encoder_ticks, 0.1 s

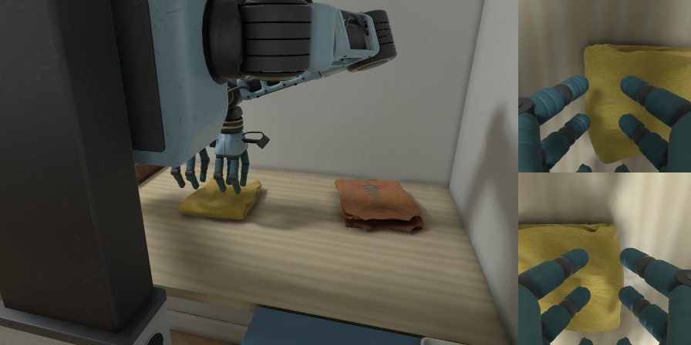R joints 88 30 -112 118 -103 71 91, 346 -63 95, 0 0 -100, -100 0 0, 24, tips 18 -20 131, 19 20 131, -19 20 131, -19 -20 131. L joints 61 30 -86 116 -117 91 86, 346 45 96, 0 0 -100, 100 1 0, 24, tips 19 20 131, 19 -20 131, -19 -20 131, -19 21 131. Torso joints 753. Base. Camera -437 -362 465, 89 26 -38, 28 -96 -2
3051,2386,775,3392,879,2854,3080,24,18,-20,131,19,20,131,-19,20,131,-19,-20,131,2743,2385,1073,3370,712,3088,3024,24,19,20,131,19,-20,131,-19,-20,131,-19,21,131,753,0,0,2048

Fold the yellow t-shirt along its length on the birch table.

3044,2387,761,3426,855,2851,3118,24,18,-20,131,19,21,131,-19,21,131,-19,-20,131,2728,2389,1059,3401,695,3090,3054,24,19,20,131,19,-21,131,-19,-21,131,-19,21,131,756,0,0,2048
